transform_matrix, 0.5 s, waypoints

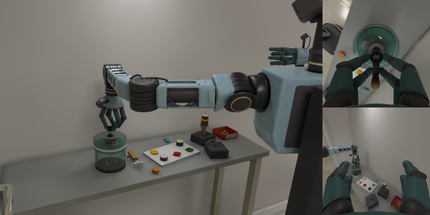R 420 -48 477, 40 91 -7, 92 -40 2, 112, tips 19 -66 131, 19 66 131, -19 66 131, -19 -66 131. L 399 609 177, 0 0 -100, 63 77 0, 23, tips 19 20 130, 19 -19 131, -19 -14 131, -19 12 131. Base. Camera -729 581 648, 94 -14 -33, -13 -99 5
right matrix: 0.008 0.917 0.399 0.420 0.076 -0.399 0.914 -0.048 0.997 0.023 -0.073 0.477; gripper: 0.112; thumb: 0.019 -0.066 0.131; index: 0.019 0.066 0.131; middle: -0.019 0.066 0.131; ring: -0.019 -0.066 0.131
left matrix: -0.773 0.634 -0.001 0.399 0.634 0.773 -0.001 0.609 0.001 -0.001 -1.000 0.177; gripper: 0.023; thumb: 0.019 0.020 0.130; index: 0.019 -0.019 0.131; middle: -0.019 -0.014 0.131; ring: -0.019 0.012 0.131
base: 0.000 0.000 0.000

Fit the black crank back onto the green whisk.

right matrix: 0.006 0.917 0.399 0.420 0.075 -0.398 0.914 -0.048 0.997 0.024 -0.071 0.477
left matrix: -0.767 0.641 -0.004 0.398 0.641 0.767 -0.004 0.609 0.000 -0.006 -1.000 0.164; gripper: 0.009; thumb: 0.019 0.005 0.125; index: 0.019 0.005 0.120; middle: -0.019 0.009 0.120; ring: -0.019 -0.011 0.118
